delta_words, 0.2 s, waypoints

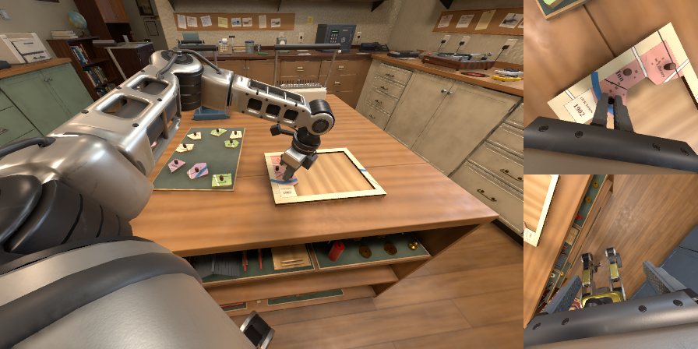R 285 66 29, 0 100 0, 78 0 -62, 110. L 83 361 410, -20 97 16, 63 0 78, 11. Base. Head 38 41. Camera 397, 0 66 75, 100 0 0

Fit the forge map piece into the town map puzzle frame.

R right 0 L left 1 down 1 tipaway 0 open 13 B500500500
